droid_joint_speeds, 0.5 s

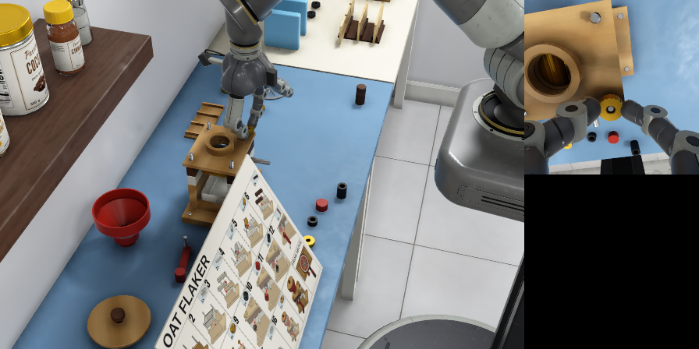R joints -37 40 -44 112 26 52 53, 562 19 174, 0 0 -100, -11 -99 0, 19, tips 0 -23 175, 30 126 155, 0 19 178, -30 125 156. Torso joints 907. Base. Camera 89 1090 1098, 28 -68 -67, -93 -38 -1

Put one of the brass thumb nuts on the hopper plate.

[-0.33, 0.31, -0.50, 0.01, 0.41, 0.35, 1.72, 0.97, 0.000, 0.000, 0.000, 0.000, 0.000, 0.000, 0.000, 0.000, 0.000, 0.000, 0.000, 0.000, 0.000, 0.000, 0.000, 0.000]
